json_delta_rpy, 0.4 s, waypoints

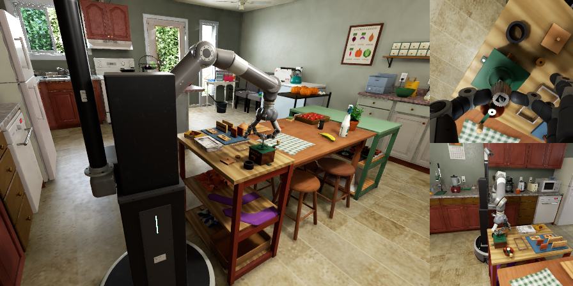R 95 -648 946, 2 2 -100, 76 64 2, 30, tips 0 -28 158, 30 95 176, 0 25 160, -30 95 176. Base. Camera -796 77 1362, 83 -40 -38, -42 -91 3

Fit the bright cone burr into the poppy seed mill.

{"arm": {"position": {"x": 0.9, "y": -0.2, "z": -35.4}, "rotation": {"roll": -0.2, "pitch": 0.0, "yaw": 0.0}, "grip": 0.10, "thumb": {"thumb_x": 0.0, "thumb_y": 14.7, "thumb_z": -7.5}, "index": {"index_x": 0.0, "index_y": 0.2, "index_z": -0.1}, "middle": {"middle_x": 0.0, "middle_y": -21.0, "middle_z": -11.4}, "ring": {"ring_x": 0.0, "ring_y": 0.1, "ring_z": -0.1}}}
